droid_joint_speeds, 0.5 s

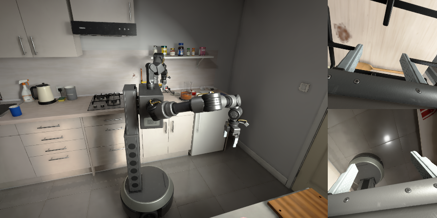R joints 120 39 -127 88 -75 24 134, 569 -385 995, -1 0 -100, 0 -100 0, 110. L joints -18 145 -62 95 1 46 -60, 270 730 1057, -1 1 -100, 13 -99 -1, 77. Torso joints 696. Base. Camera -17 -1220 1618, 14 91 -40, 99 -14 1

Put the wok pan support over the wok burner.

[-0.03, -0.03, -0.01, -0.06, 0.01, 0.02, -0.03, 0.00, -0.03, -0.01, 0.03, -0.03, 0.00, 0.02, 0.02, 0.09, 0.000, -0.230, 0.000, -0.006]
